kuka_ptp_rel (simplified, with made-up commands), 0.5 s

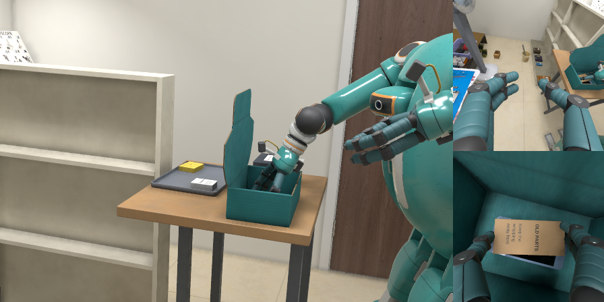R joints 60 19 -62 102 29 -96 162, 450 24 31, 45 1 -89, 12 -99 4, 110, tips 0 -64 146, 12 59 148, -12 66 147. L joints -16 52 63 115 -81 80 -108, 323 529 291, 81 -32 -50, -28 -95 15, 32, tips 0 25 146, 12 -24 147, -12 -24 147. Torso joints 483. Base. Camera 486 1292 447, 5 -97 -23, -100 -6 5

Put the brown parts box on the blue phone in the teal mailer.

R: PTP_REL {A1 -0.05, A2 -0.02, A3 0.03, A4 0.18, A5 -0.24, A6 -0.14, A7 0.34}
R: GRIP(119.5)
R: SET_thumb({thumb_x 0.0, thumb_y -13.1, thumb_z -1.9})
R: SET_index({index_x 0.0, index_y 8.4, index_z -0.6})
R: SET_middle({middle_x 0.0, middle_y 15.6, middle_z -2.3})
L: PTP_REL {A1 -0.01, A2 0.00, A3 0.05, A4 0.03, A5 0.03, A6 0.00, A7 0.02}
L: GRIP(31.9)
